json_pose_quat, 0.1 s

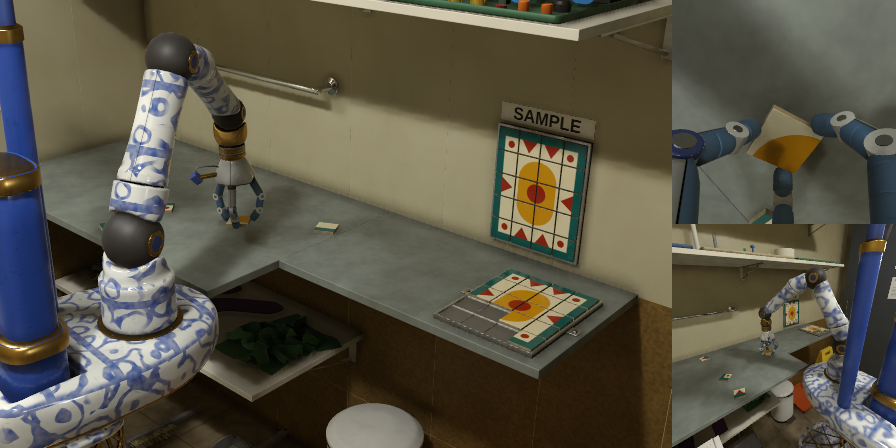R 446 205 57, 4 -3 -100, 74 67 1, 51, tips 0 -30 146, 31 16 146, -31 16 146. Base. Camera -658 -1318 838, 63 67 -39, 74 -68 1
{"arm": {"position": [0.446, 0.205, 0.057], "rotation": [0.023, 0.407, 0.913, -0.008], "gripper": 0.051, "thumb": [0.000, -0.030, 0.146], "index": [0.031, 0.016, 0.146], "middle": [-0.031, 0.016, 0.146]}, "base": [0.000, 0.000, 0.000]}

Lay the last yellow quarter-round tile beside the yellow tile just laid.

{"arm": {"position": [0.466, 0.140, 0.058], "rotation": [0.031, 0.443, 0.896, -0.011], "gripper": 0.036, "thumb": [0.000, -0.026, 0.144], "index": [0.020, 0.012, 0.144], "middle": [-0.020, 0.012, 0.144]}}
